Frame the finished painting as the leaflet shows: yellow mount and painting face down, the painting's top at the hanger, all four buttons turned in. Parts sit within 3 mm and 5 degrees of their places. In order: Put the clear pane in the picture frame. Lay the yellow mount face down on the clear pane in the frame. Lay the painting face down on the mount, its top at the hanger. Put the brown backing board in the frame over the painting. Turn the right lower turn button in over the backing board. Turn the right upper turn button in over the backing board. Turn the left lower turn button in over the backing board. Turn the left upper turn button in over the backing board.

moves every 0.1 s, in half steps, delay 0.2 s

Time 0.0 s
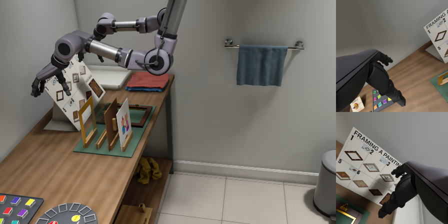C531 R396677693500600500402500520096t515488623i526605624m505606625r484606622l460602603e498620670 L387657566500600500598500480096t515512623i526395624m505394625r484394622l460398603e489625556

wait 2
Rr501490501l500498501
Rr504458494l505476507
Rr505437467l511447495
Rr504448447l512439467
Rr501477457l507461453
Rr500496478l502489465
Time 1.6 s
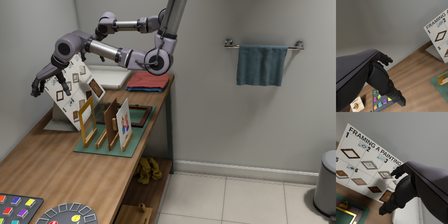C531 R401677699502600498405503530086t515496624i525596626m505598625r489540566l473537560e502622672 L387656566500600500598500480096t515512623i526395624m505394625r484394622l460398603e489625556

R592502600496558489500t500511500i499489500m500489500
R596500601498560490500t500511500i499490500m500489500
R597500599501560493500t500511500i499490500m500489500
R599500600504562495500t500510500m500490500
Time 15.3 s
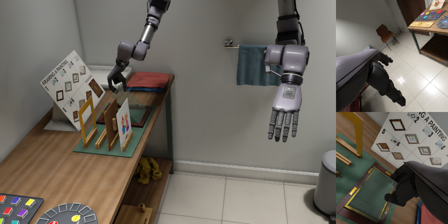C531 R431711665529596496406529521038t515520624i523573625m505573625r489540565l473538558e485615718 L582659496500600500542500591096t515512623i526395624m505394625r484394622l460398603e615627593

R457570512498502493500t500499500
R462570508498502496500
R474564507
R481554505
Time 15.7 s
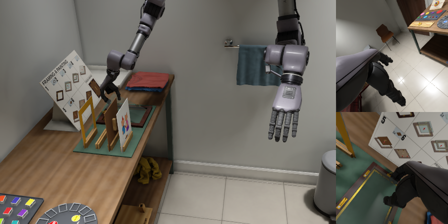C531 R422725667534594493408535520046t515516624i523577626m505577625r489540566l473538559e479621706 L582659496500600500542500591096t515512623i526395624m505394625r484394622l460398603e615627593

R485540506
R485526506
R483506505
R482490503
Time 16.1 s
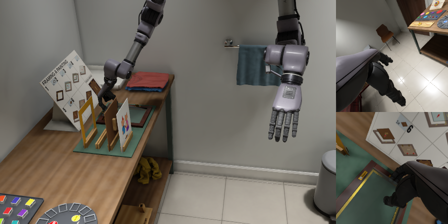C531 R418734668534594493408535520046t515516624i523577626m505577625r489540566l473538559e477624696 L582659496500600500542500591096t515512623i526395624m505394625r484394622l460398603e615627593

R483470505
R486458504
R493458502
R497466500
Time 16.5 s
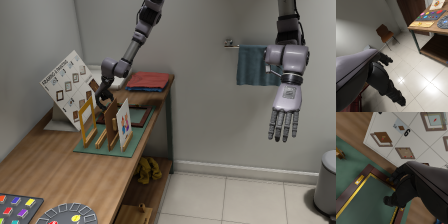C531 R415729669533594493408534520046t515516624i523577626m505577625r489540566l473538559e475622700 L582659496500600500542500591096t515512623i526395624m505394625r484394622l460398603e615627593

R500482500
hold
hold
hold
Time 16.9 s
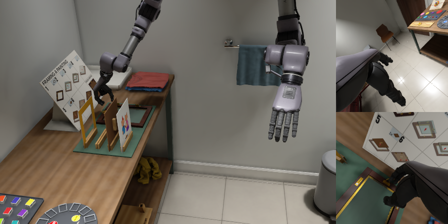C531 R414725669533594493408534521046t515516624i523577626m505577625r489540566l473538559e475620704 L582659496500600500542500591096t515512623i526395624m505394625r484394622l460398603e615627593

R499482494500500503500t500504500i500496500m500497500
R498460486501500508500t500505500i500495500m500495500
R496430476503498515500t500505500i499495500
R494408467505498519500t500504500i500495500m500495500
R490396448505498522500t500501500i500499500m500499500
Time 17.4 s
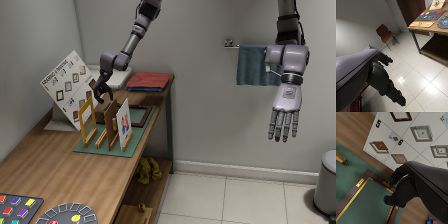C531 R414719667530595493407530521039t515520624i523573625m505574625r489540566l473538559e475617710 L582659496500600500542500591096t515512623i526395624m505394625r484394622l460398603e615627593

R486398432504500524500t501508499i500495499m500496499r500500499
R482410414504500524500t500501500i500499500m500499500r500500501
R479422401505500522500t500502500i500498500
R479440396503500518500t500509498i500495499m500495499r500501499l500500499
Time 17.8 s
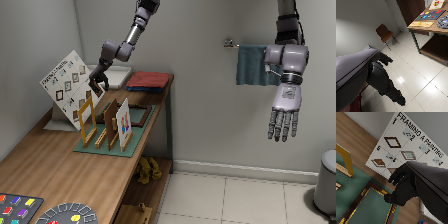C531 R411699656513599497403514521029t515525624i522569625m505570625r489540565l473538559e475616712 L582659496500600500542500591096t515512623i526395624m505394625r484394622l460398603e615627593

R478454393502500514500t500499500i500501500m500499500r500501500l500500501
R479478398502500510500
R480494397r500500501l500500501
R481504402
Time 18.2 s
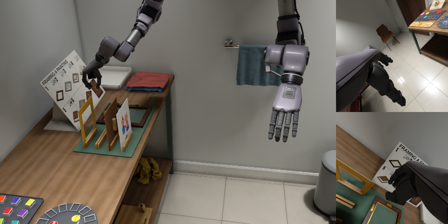C531 R406687635501600499402502521024t515528623i522567625m505567624r489541565l473538559e477625694 L582659496500600500542500591096t515512623i526395624m505394625r484394622l460398603e615627593

R481506415
R486506435
R491504454
R495502481
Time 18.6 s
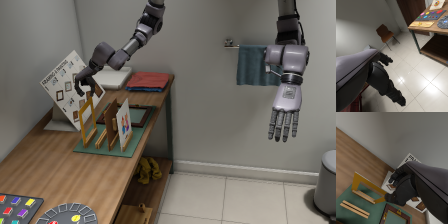C531 R402688616500600500402500521030t515524624i523570625m505569625r489541566l473538560e477628673 L582659496500600500542500591096t515512623i526395624m505394625r484394622l460398603e615627593

R498500493
hold
hold
R500510500t500503500i500497500m500497500
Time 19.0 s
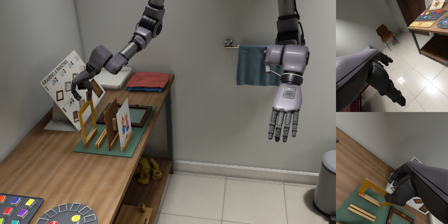C531 R401688612500600500402500521030t515524624i523570625m505569625r489541566l473538560e477628670 L582659496500600500542500591096t515512623i526395624m505394625r484394622l460398603e615627593

R499522502t500504500i500495500m500496500
R499534502t500504500m500496500
R498538499t500504500i500495500m500496500
R500532497t500503500i500495500m500496500
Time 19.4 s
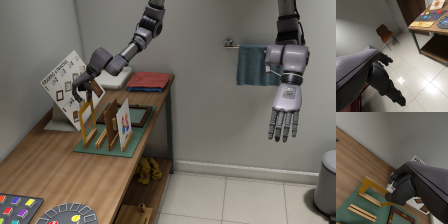C531 R401692612500600500402500521023t515527624i522565625m505565625r489541566l473538560e477628669 L582659496500600500542500591096t515512623i526395624m505394625r484394622l460398603e615627593

R500524500t500503500i500495500m500496500
Rt500503500i500495500m500496500
Rt500503500i500495500m500496500
R500500500t500504500i500495500m500496500
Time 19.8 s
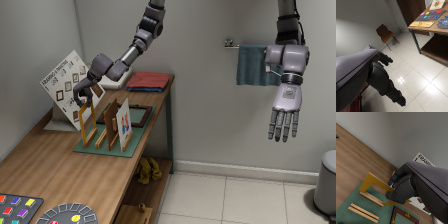C531 R401697612500600500402500521014t515531624i522560625m505560625r489541566l473538560e478629667 L582659496500600500542500591096t515512623i526395624m505394625r484394622l460398603e615627593

Ri499495500m500496500
Rt500504500i499494500m500496500
Rt500504500m500496500
Rt500504500m500495500
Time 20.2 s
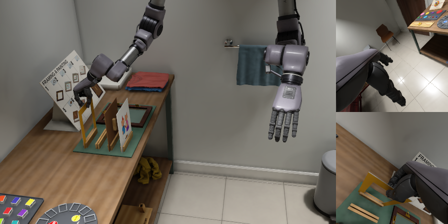C531 R401697612500600500402500521005t515535624i521554626m505556625r489541566l473538560e478629667 L582659496500600500542500591096t515512623i526395624m505394625r484394622l460398603e615627593

Rt500504500
Rt500507498i500494498m500498499r500500499l500500499
Rt502521491i499487494m500492494r500500497l500500498
Rt505534482i498480490m500485490l500500497
Rt505536480i498479489m500484490r500500497
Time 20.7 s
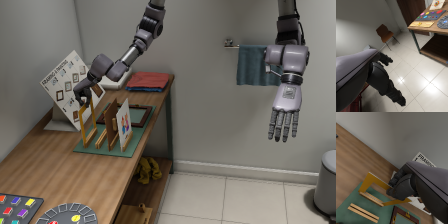C531 R401697612500600500402500521000t515538624i521551626m505552625r489541566l473538559e478629667 L582659496500600500542500591096t515512623i526395624m505394625r484394622l460398603e615627593

R500498500i498478489r500500497l500500498
R501492498t506535480l500500498
R500482500r500500497l500500498
R499466502l500500498
